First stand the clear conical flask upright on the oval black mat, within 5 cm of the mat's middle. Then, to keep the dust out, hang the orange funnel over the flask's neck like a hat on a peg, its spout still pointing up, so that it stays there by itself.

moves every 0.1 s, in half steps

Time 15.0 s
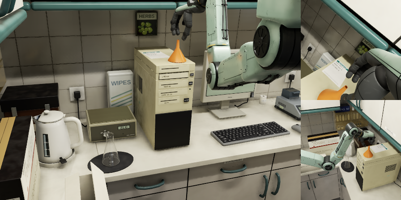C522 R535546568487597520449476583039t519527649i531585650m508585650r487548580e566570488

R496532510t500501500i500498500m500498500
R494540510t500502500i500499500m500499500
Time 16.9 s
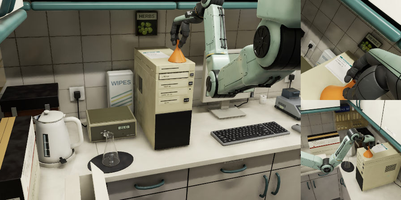C522 R534556571487597520449476583010t520541649i531570650m508568650r487549580e566576485

Rt499501500i500496500m500497500
Rt500499500i500496500m500500499
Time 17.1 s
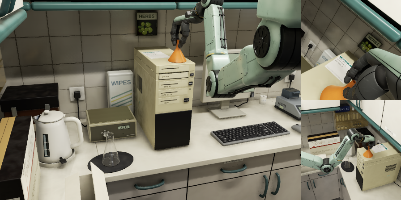C522 R534556571487597520449476583008t520541649i531568650m508568651r487549580e566576485

Ri500496500
Ri500495500
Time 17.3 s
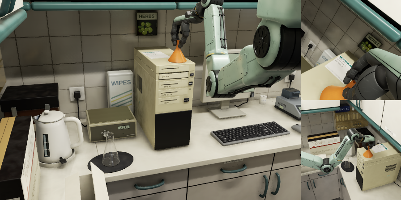C522 R534556571487597520449476583008t520540649i531566650m508568650r487549580e566576485

Rt500502500i500498500
Rt500507498i499499499m500497499r500500499
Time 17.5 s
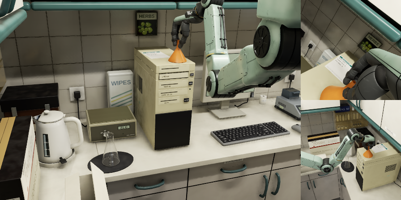C522 R534556571487597520449476583007t520540649i531565650m508568650r487549580e566576485

Rt500509498i499499499m500496499r500500496
Ri499497499
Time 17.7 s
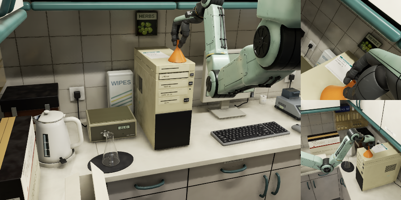C522 R534556571487597520449476583005t520542648i531566650m508568650r487549577e566576485

Rt500508498i499496498m499496498r500500496
Rr500500497
